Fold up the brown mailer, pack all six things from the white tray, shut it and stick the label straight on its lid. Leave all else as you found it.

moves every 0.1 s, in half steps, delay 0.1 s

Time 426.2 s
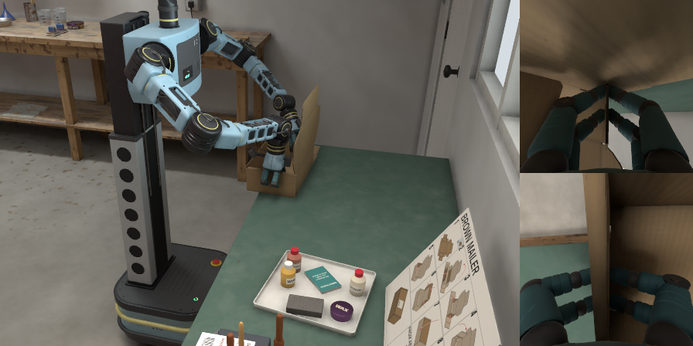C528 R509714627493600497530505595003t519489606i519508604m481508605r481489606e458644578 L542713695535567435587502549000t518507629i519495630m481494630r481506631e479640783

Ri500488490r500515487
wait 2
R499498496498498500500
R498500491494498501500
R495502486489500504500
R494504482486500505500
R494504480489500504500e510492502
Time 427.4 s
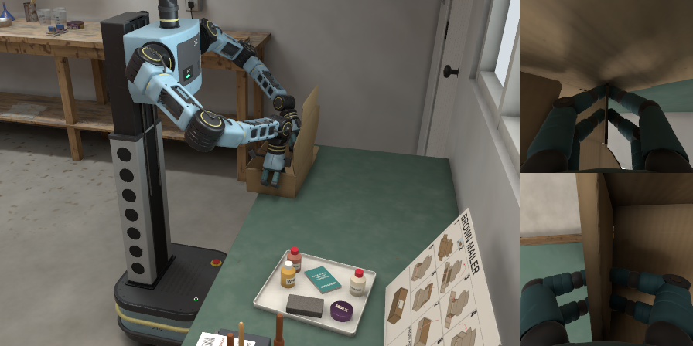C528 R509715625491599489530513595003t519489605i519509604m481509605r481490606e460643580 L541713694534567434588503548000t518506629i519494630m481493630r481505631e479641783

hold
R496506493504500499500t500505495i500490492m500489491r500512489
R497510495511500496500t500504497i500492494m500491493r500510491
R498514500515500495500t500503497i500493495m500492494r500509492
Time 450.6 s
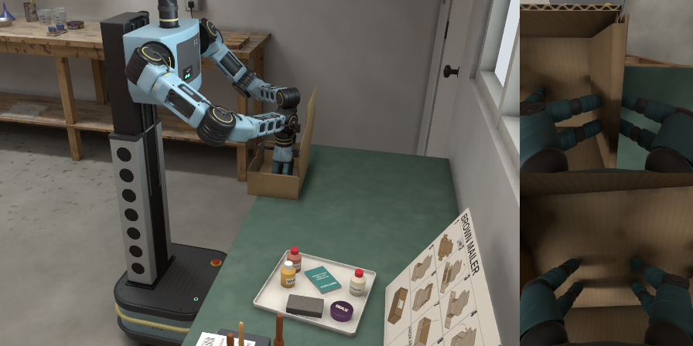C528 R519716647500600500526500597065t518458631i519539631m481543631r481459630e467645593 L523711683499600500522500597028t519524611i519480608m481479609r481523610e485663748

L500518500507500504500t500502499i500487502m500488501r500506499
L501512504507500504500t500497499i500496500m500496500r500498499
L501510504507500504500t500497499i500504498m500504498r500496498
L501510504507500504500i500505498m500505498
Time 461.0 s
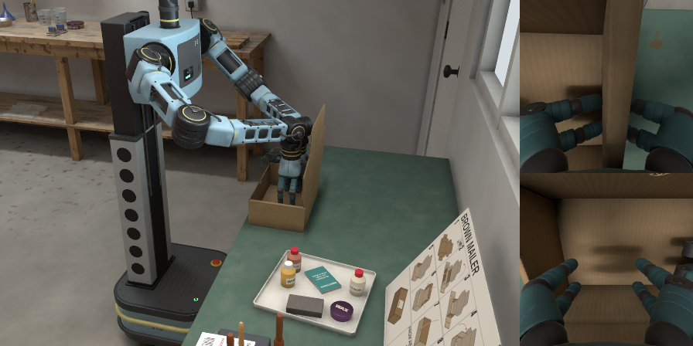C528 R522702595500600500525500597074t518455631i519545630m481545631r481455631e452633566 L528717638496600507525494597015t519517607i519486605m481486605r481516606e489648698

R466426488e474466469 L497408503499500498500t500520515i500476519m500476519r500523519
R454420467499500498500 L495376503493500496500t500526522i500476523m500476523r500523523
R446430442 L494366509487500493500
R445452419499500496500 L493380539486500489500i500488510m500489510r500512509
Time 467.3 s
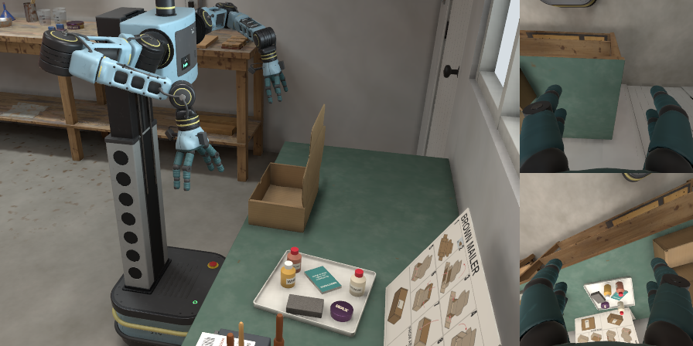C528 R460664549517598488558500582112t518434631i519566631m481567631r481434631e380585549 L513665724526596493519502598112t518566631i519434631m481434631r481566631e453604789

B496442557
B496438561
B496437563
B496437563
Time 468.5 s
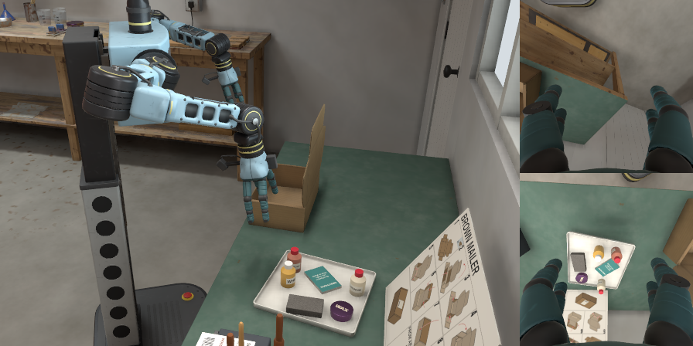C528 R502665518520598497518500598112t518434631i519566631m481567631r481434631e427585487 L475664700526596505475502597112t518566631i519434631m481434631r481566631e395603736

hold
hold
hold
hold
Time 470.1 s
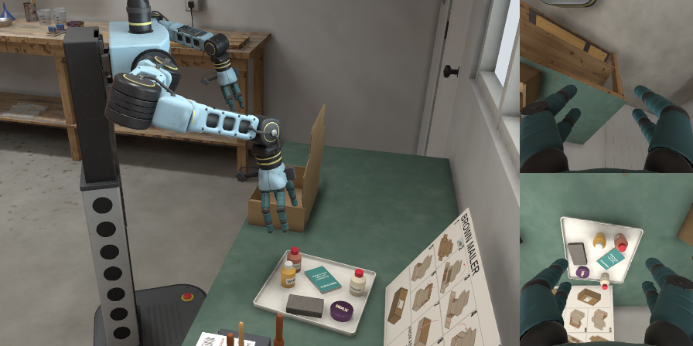C528 R514672515524597493526500597098t518444631i519558631m481559631r481442631e439590486 L475665700526596505475502597069t519542632i519457632m481458631r481543631e395603736

R547528484497508493500t500505500i500494500m500495500r500505500 Lt500496500i500504500m500505500r500496500
R547528484497508493500t500505500i500495500r500505500 Lt500497500i500504500m500504500r500495500
R547526484497510493500t500505500i500495500m500495500r500505500 Lt500495499i500505499m500507499r500494499
R547526484497510493500i500496500m500495500r500505500 Lt500498500i500503500m500503500r500497500
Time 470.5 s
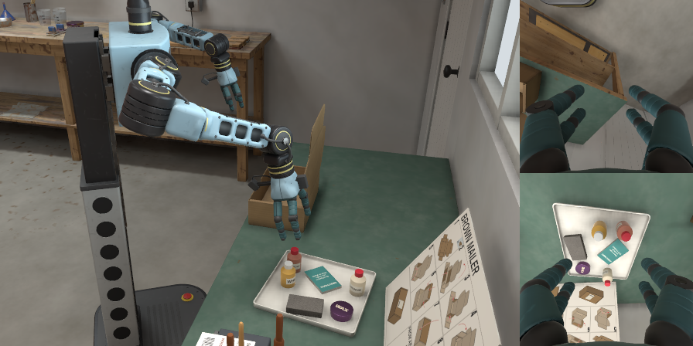C528 R522676512526596491530501595087t518449631i519552631m481554631r481447631e445594486 L475665700526596505475502597056t519536632i519464632m481464631r481536631e395603736

R547526484497510493500t500505500i500494500m500495500r500505500 Lt500493498i500511498m500511498r500490498
R547526484497510493500m500495500r500505500 Lt500501500i500499500m500499500r500501500
R547526484497510495500t500505500i500494500m500495500r500505500 Li500498500
R547526484497510495500m500495500r500505500
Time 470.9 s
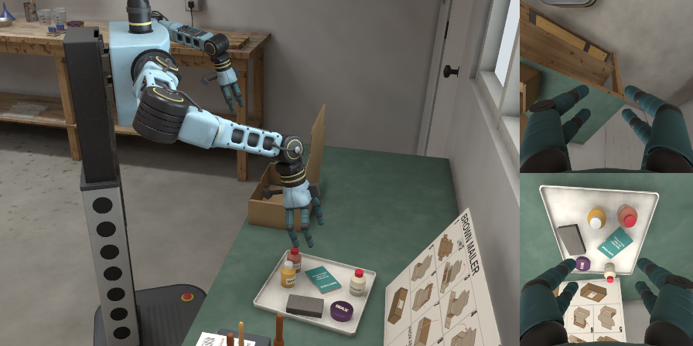C528 R530681510528595488535501594076t518454631i519547631m481549631r481452631e451598487 L475665700526596505475502597046t519532631i519469631m481470630r481530631e395603736

R547526484497510493500t500505500i500495500m500495500r500505500
R547526484497508493500i500496500m500495500r500505500 Li500499500
R547526484497508493500t500505500i500495500m500495500r500505500
R547526484497510493500t500504500i500495500m500495500r500505500
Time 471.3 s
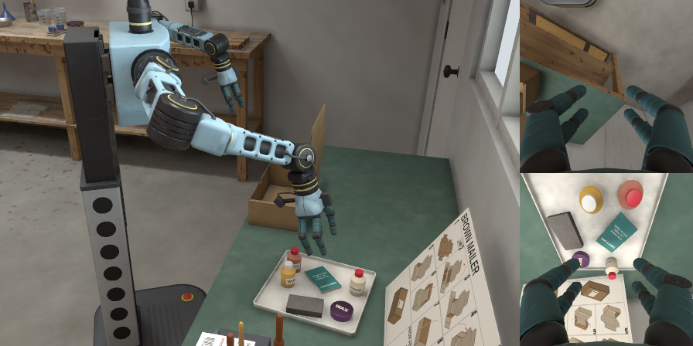C528 R538685507530594486540501592067t518459631i519542631m481543631r481458631e457602489 L475665700526596505475502597052t519534631i519466631m481466631r481534631e395603736

R547526484497510493500t500505500i500495500m500495500r500505500
R547526484497510493500t500504500i500495500m500495500r500505500
R547526484497510493500t500505500i500495500m500495500r500505500
R547526484497510493500t500504500i500495500m500495500r500505500
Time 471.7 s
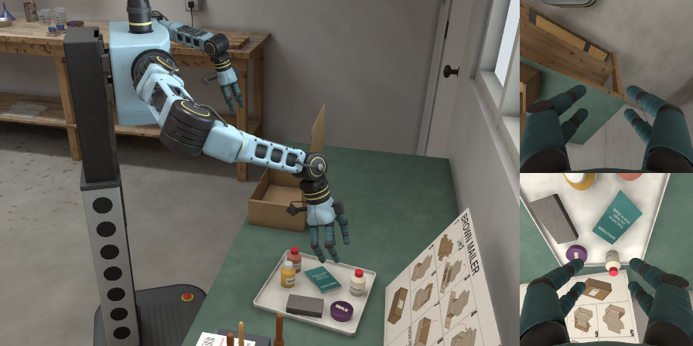C528 R546690504532593483545501589056t518464631i519537631m481538631r481463631e463606492 L475665700526596505475502597052t519534631i519466631m481466631r481534631e395603736

R547526484497510493500t500505500i500495500m500495500r500505500
R546528486497508493500t500503500m500495500r500505500
R544526486497508493500t500504499i500494499m500493499r500506499
R531518491t500510498i500485497m500485497r500515497
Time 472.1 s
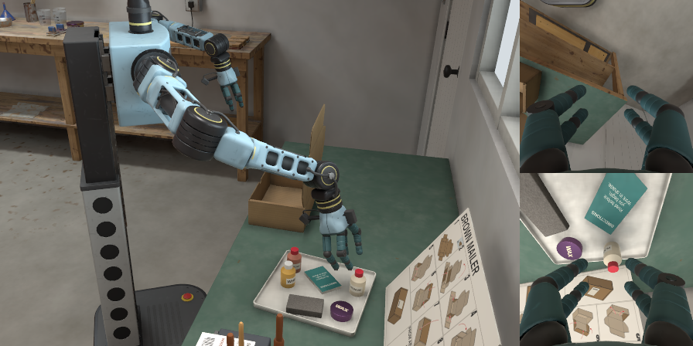C528 R554694502534592481549500587046t518469631i519532631m481533631r481468631e469610495 L475665700526596505475502597052t519534631i519466631m481466631r481534631e395603736

R516508493499504498500t501500500i500499500m500499500r500501500
Rt500498501i500503501r500497501
R500498500t500495501
hold
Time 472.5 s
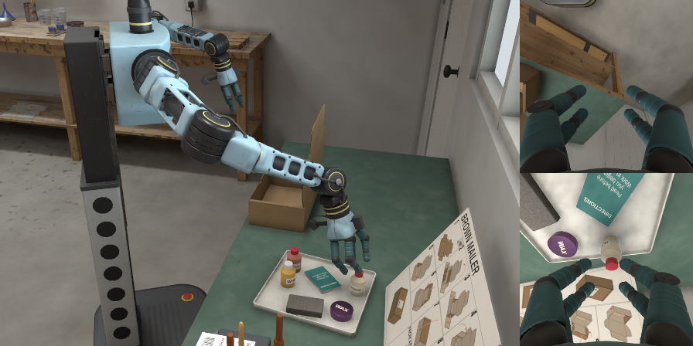C528 R557696501535592479551500586041t519471631i519528631m481528631r481472631e470612496 L475665700526596505475502597052t519534631i519466631m481466631r481534631e395603736

hold
hold
hold
R498498500 L496498501
hold
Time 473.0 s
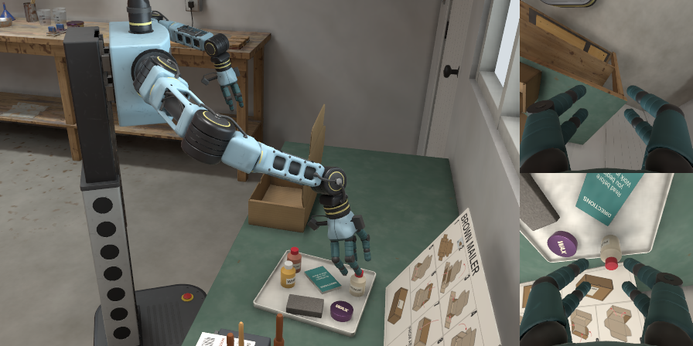C528 R557696501535591479551500586044t519470631i519530631m481530631r481469631e471612497 L475665700526596505475502597052t519534631i519466631m481466631r481534631e395603736

hold
L496500501
R498498500
hold
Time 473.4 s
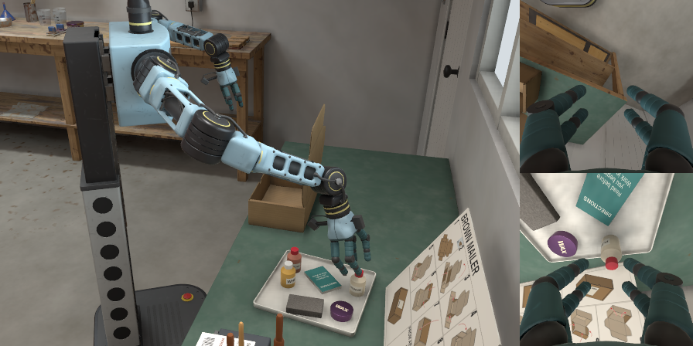C528 R557696501535591479551500586044t519470631i519530631m481530631r481469631e471612497 L475665700526596505475502597052t519534631i519466631m481466631r481534631e395602736

hold
R507522504
R515544508
R514558509
R511556507e527524527
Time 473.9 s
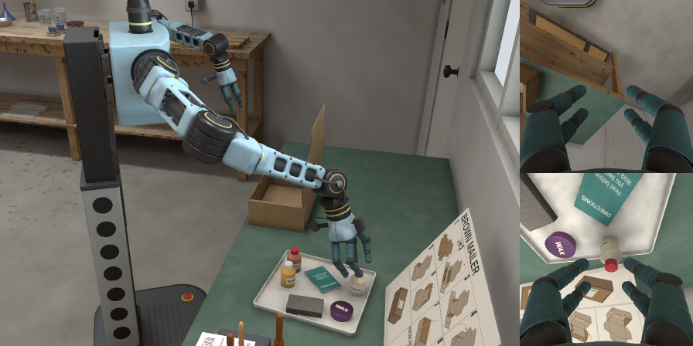C528 R558700501535591479551500586044t519470631i519530631m481530631r481469631e473615499 L474665700526596505475502597052t519534631i519466631m481466631r481534631e394602736

R503550505
R501544502
R498530501
R498518500
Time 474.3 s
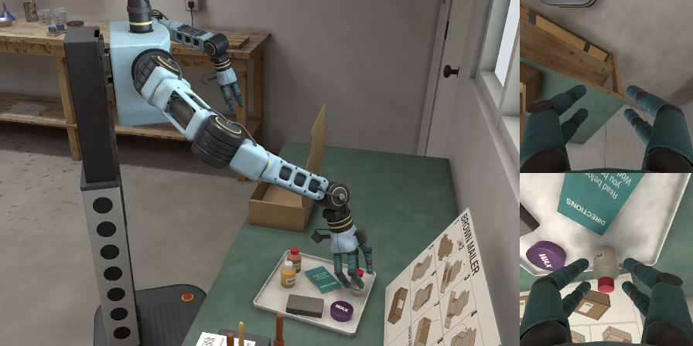C528 R559708502535591479551500586044t519470631i519530631m481530631r481469631e476618502 L474665700526596505475502597052t519534631i519466631m481466631r481534631e394602736

hold
hold
hold
Rt500505500i500495500m500495500r500506500
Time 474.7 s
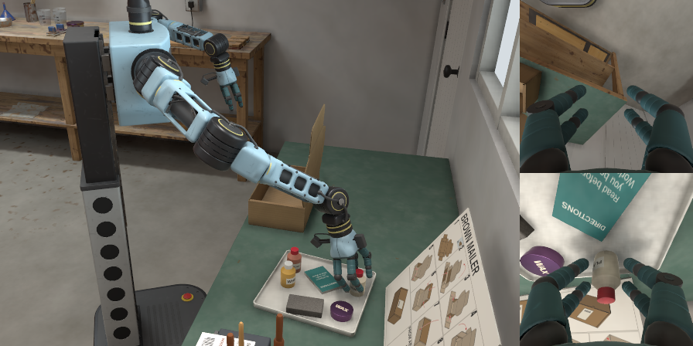C528 R559710502535591479551500586044t519470631i519530631m481530631r481469631e476618503 L474665700526596505475502597052t519534631i519466631m481466631r481534631e395602736

hold
Rt500505500i500495500m500495500
Rt500505500i500495500m500495500r500506500
Rt500505500i500495500m500495500r500506500
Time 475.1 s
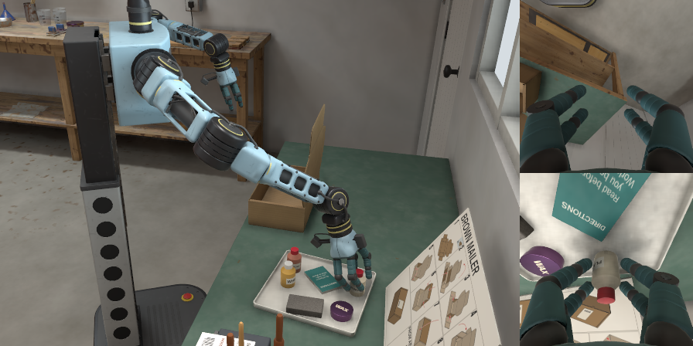C528 R559710502535591479551500586034t519475631i519525631m481525631r481475631e476618503 L474665700526596505475502597052t519534631i519466631m481466631r481534631e395602736

Rt500505500i500495500m500495500r500506500
Rt500505500i500495500m500495500r500506500
Rt500505500i500495500m500495500r500506500
Rt500505500i500495500m500495500r500506500
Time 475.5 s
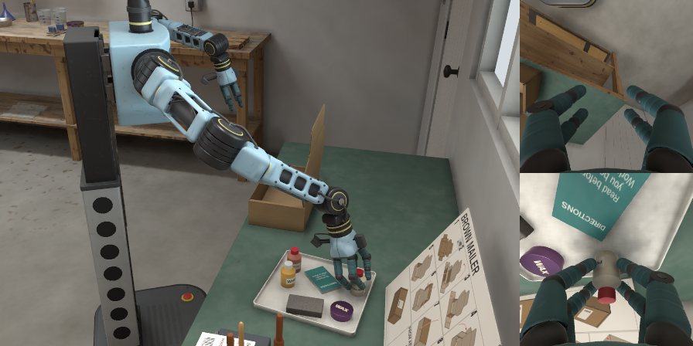C528 R559710502535591479551500586023t519481631i519520632m481520631r481482632e476618503 L474665700526596505475502597052t519534631i519466631m481466631r481534631e395602736

Rt500501499i500498499m500499499r500502499
R498498501t500504498i500492497m500493498r500508497
Rt500508497i500486495m500487495r500514494
Rt500511496i500482493m500483494r500517493
Rm500485494
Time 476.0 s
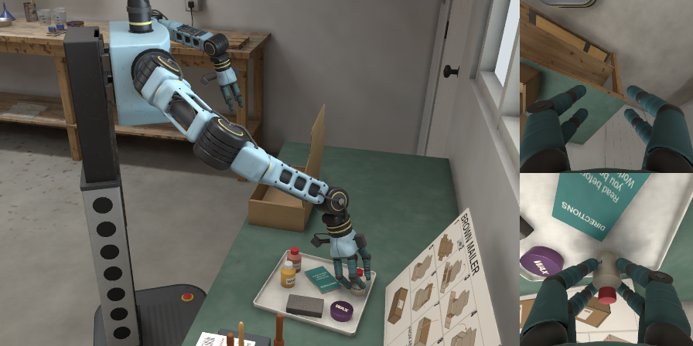C528 R559710502535591479551500586020t519483631i519519631m481517631r481484631e476618503 L474665700526596505475502597052t519534631i519466631m481466631r481534631e395602736

hold
Rr500514494
Rm500487495
hold
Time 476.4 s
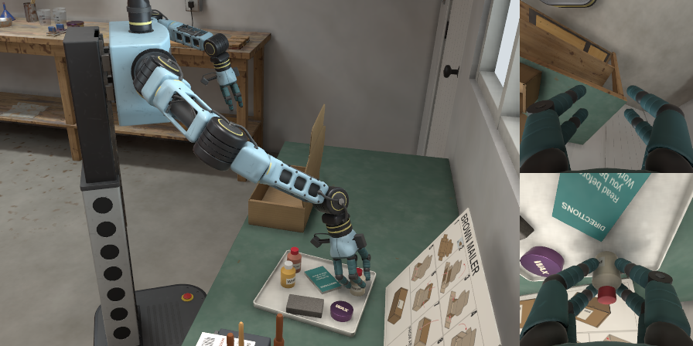C528 R559710502535591479551500586019t519483630i519519631m481516630r481485630e476618502 L474665700526596505475502597052t519534631i519466631m481466631r481534631e395602736

hold
R498466500
R496430501
R485394513
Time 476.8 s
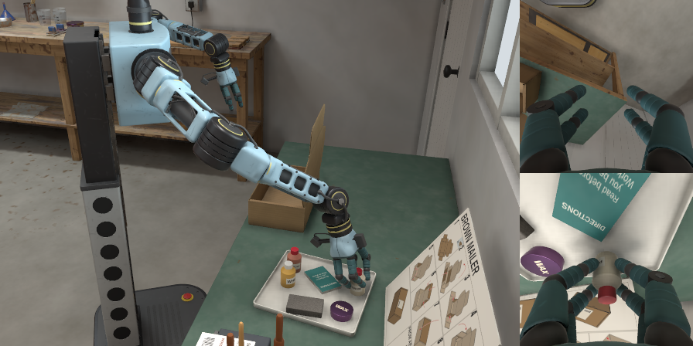C528 R559708502535591479551500586019t519483630i519519631m481516630r481485630e475616501 L475665700526596505475502597052t519534631i519466631m481466631r481534631e395602736

R465378527
R434398554500496500500
R403432580500494500500
R380464599500492500500
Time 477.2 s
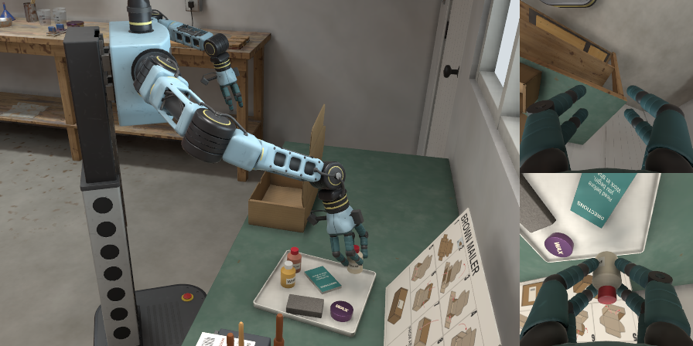C528 R554691507535591479551500586019t519483630i519519631m481516630r481486630e467608494 L474665700526596505475502597052t519534631i519466631m481466631r481534631e395602736

R370480607500492502500
R367486611501492502500
R367488611501492502500
R365490610502492500500
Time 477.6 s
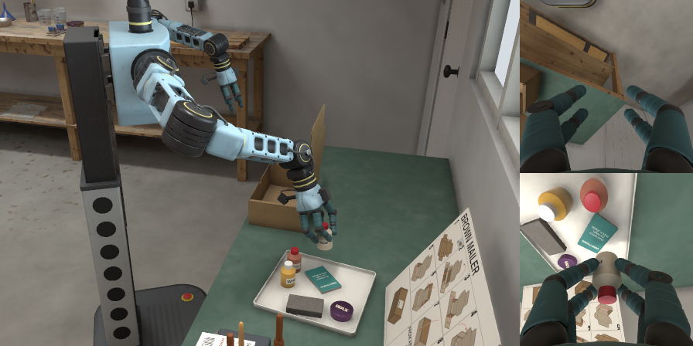C528 R534687523536591480547500588019t519483630i519519631m481516630r481486630e460604490 L474665700526596505475502597052t519534631i519466631m481466631r481534631e395602736

R365490612501492502500r500513496
R367488613499496512500
R370488616495498519500
R387490624489500522500e580562545
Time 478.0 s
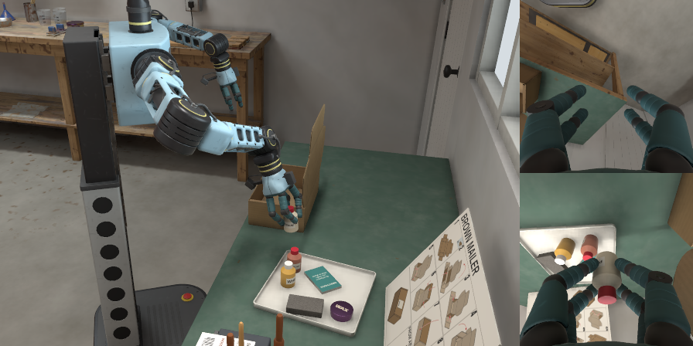C528 R514686541535592482544501590019t519483630i519519631m481516630r481486631e461605491 L474665700526596505475502597052t519534631i519466631m481466631r481534631e395602736

R414492632486498517500e606580572
R468496638496492501500
R518498642508484483500
R557500643513482480500
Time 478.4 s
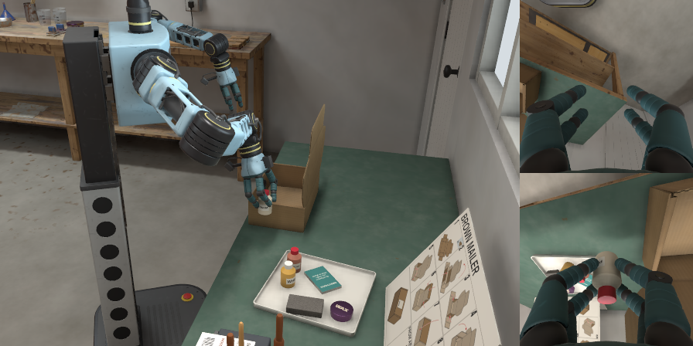C528 R502685561530593478541508591019t519483630i519519631m481516630r481486631e476617502 L474665700526596505475502597052t519534631i519466631m481466631r481534631e395602736

R577502643511484486500
R588502644508488494500
R591502645505490497500
R591502647502492499500e567524635
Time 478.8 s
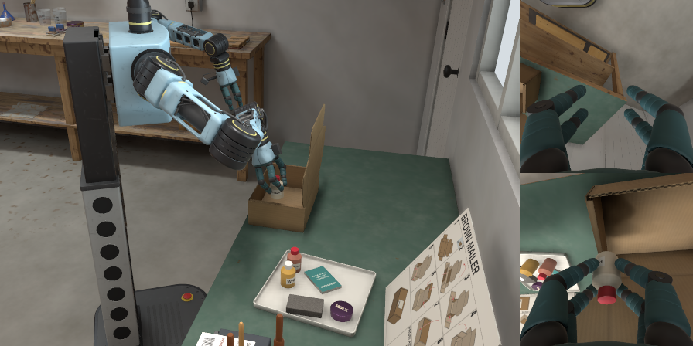C528 R515686584537592485534501594019t519483630i519519631m481516630r481486631e488625519 L474665700526596505475502597052t519534631i519466631m481466631r481534631e395602736

R589502646502490499500e558514639
R588510642502490499500
R582524632502490499500
R563552601
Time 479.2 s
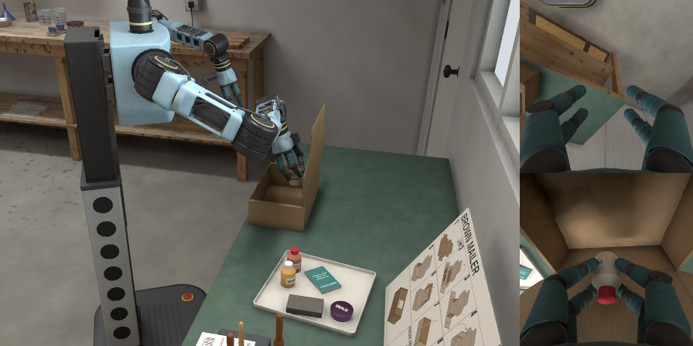C528 R529687607538592487530501595019t519483630i519519631m481516630r481486631e497628541 L474665700526596505475502597052t519534631i519466631m481466631r481534631e394602736

R538578564
R517596531
R508598510
R502586500
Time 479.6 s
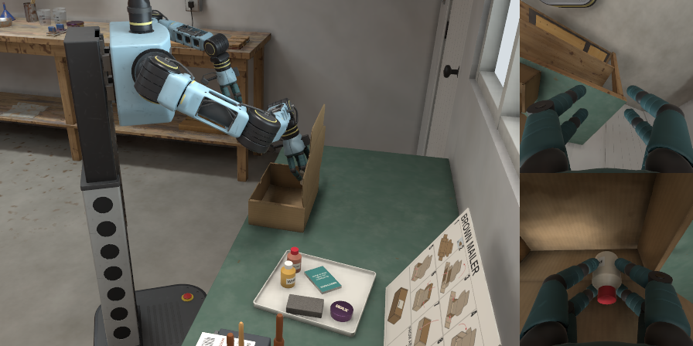C528 R536699617538592488529501596019t519483630i519519631m481516630r481486631e495633552 L474665701526596505475502597052t519534631i519466631m481466631r481534631e394602736

R499568498i501483494m501488496r501512495
R499542498
Rt499507497i501487495m501491497r501510496
R499508498t500502499i500496499m500497499r500503499
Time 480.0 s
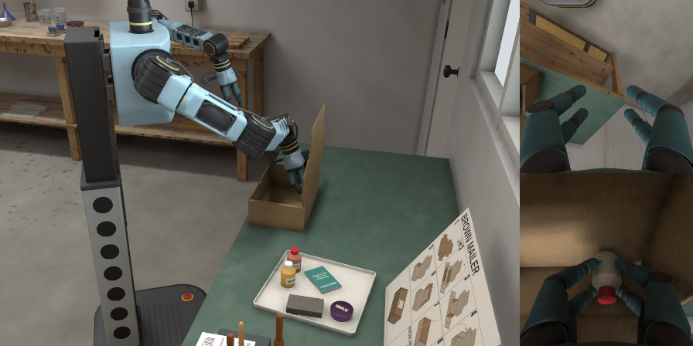C528 R536709618539592488528501596019t519483630i519519631m481516630r481486631e493636554 L474665700526596505475502597052t519534631i519466631m481466631r481534631e394602736

Rt500499500i500501500m500501500r500499500
Rt500497500i500503500m500503500r500497500
Rt500495500i500505500m500505500r500495500
Rt500493500i500506500m500508500r500490500
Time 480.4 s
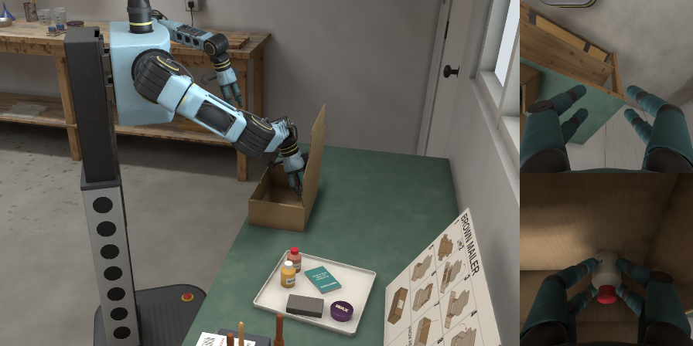C528 R536710618539591489528500596024t519480630i519521631m481518630r481483631e493636554 L474665700526596505475502597052t519534631i519466631m481466631r481534631e394602736

Rt499494501r500490500
Rt499497501i500502500r500494500
Rm500502501r500498500
hold
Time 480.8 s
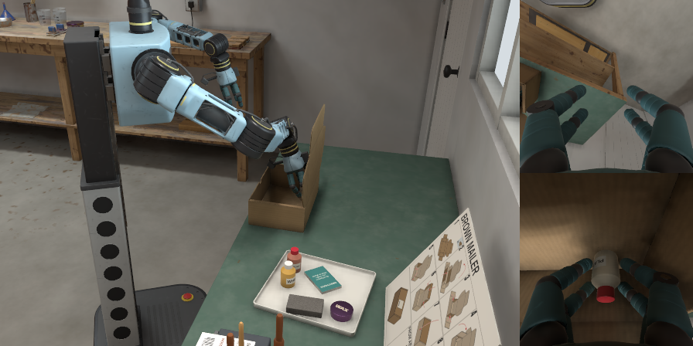C528 R536710618539591489528500596035t518474631i519526631m481526631r481474631e493636554 L474665700526596505475502597052t519534631i519466631m481466631r481534631e394602736

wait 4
R499500496
hold
hold
hold
R499462498
R497426495t500495500i500505500m500505500r500495500e517468479
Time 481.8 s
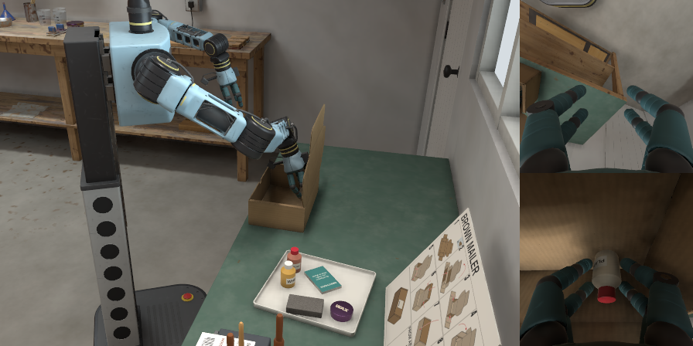C528 R536710617539591489528500596035t518474631i519526631m481526631r481474631e493636554 L474665700526596505475502597052t519534631i519466631m481466631r481534631e394602736

R487394478500506500500
R470390454502514500500
R449414420501524502500
R429448391503534503500
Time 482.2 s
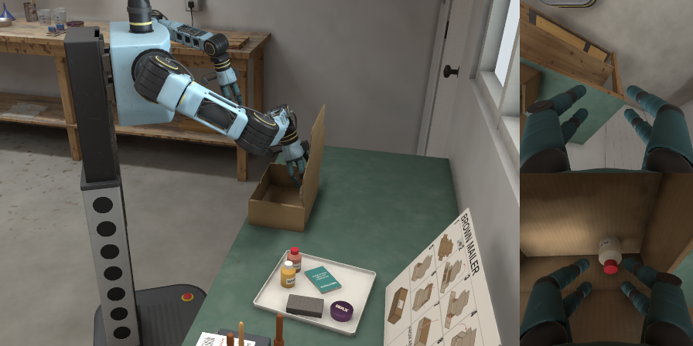C528 R534695614538592488532499595044t518470631i519530631m481530631r481470631e496630545 L474665701526596505475502597052t519534631i519466631m481466631r481534631e394602736

R417476370503540505500
R411488362503544505500
R410494360503546507500e455486385
R408494359503546507500
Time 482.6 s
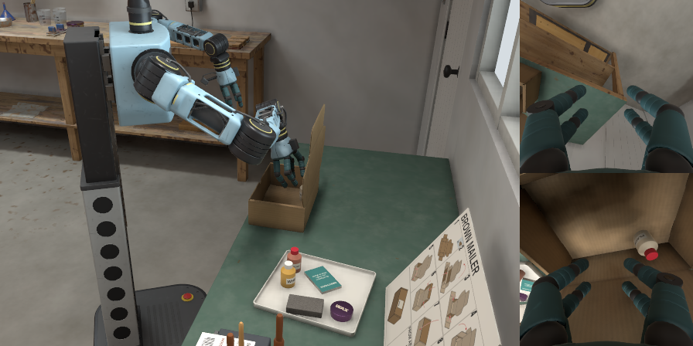C528 R521690595534593483550497586045t518470631i519531631m481530631r481470631e490630526 L474665700526596505475502597052t519534631i519466631m481466631r481534631e394602736

R408496357503546507500
R408496357503546507500
R413496354503548507500
R425498353503548507500
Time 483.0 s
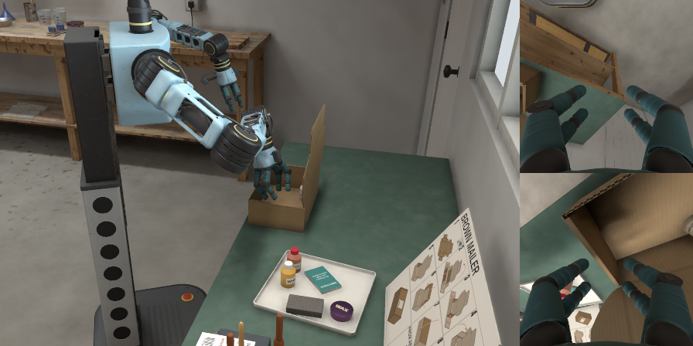C528 R507690572526594478570497572045t518470631i519531631m481530631r481470631e479624508 L474665700526596505475502597052t519534631i519466631m481466631r481534631e394602736

R465506352503548507500
R509514354503548507500
R554520357503548505500
R580524361503546505500
